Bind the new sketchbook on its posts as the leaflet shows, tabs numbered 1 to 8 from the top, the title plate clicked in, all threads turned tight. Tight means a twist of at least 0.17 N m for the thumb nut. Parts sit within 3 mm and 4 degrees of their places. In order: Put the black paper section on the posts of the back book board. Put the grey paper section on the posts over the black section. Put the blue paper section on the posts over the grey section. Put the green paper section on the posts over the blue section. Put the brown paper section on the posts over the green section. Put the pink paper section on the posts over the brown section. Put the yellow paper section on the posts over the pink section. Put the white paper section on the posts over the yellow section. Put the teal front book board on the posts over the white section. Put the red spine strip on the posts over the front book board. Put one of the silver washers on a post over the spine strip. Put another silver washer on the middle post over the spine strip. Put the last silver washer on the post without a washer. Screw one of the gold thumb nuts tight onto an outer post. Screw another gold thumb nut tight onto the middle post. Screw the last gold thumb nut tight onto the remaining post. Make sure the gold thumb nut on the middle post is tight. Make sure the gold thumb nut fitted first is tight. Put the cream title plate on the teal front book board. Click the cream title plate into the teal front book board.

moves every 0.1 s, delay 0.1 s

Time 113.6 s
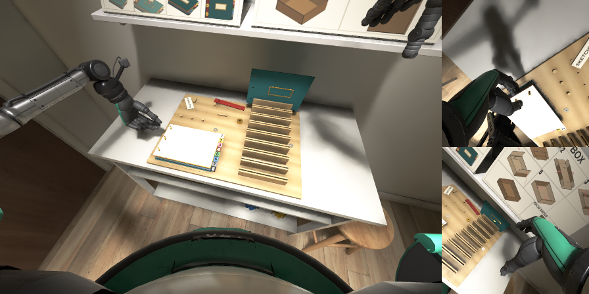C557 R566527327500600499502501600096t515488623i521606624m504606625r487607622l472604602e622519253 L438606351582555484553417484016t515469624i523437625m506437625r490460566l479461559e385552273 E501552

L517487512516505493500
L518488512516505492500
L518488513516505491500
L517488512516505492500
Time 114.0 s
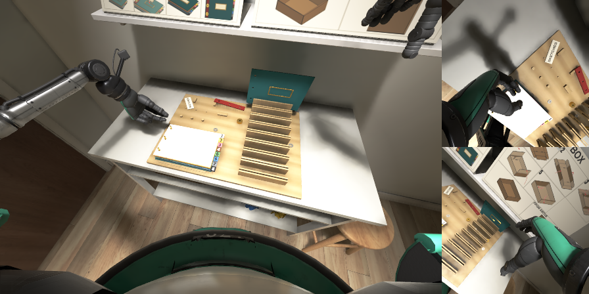C557 R566527327500600499502501600096t515488623i521606624m504606625r487607622l472604602e622519253 L445601357587549490542418461016t515469624i523437625m506437625r490460566l479461559e384553271 E501552

L518487513516505492500
L518488512516505492500
L518487513517505491500
L518488513516505492500
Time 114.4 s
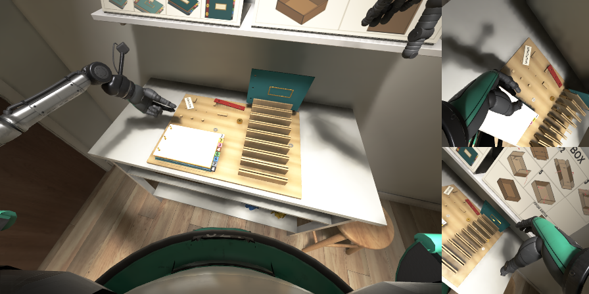C557 R566527327500600499502501600096t515488623i521606624m504606625r487607622l472604602e622519253 L453595362591541493529426440016t515469624i523437625m506437625r490460566l479461559e385556271 E501552

L518488513516505492500
L518488512516505492500
L518488513517505491500
L518487513516506491500
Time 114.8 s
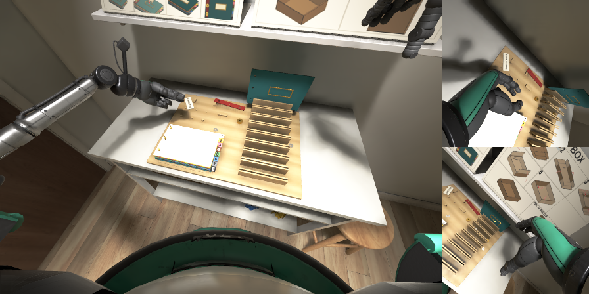C557 R566527327500600499502501600096t515488623i521606624m504606625r487607622l472604602e622519253 L461590368595532495516440422016t515469624i523437625m506437625r490460566l479461559e388561272 E501552

L518488513516505492500e513512506
L520489514516505492500e515513507
L524490514517505492500
L532494515516505492500
